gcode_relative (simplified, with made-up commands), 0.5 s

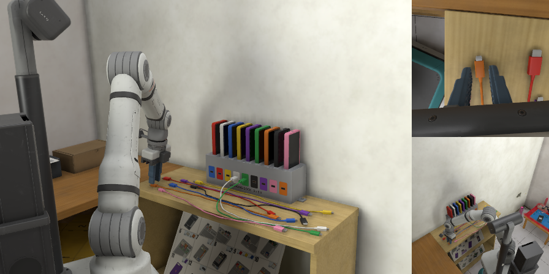R 329 451 29, -8 14 -99, 86 51 0, 22. Camera -184 -921 532, 45 86 -24, 88 -47 -4

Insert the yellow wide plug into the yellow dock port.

G91 G1 X71.1 Y-30.4 Z19.4 A-11.6 B-6.3 C1.9 S25.8
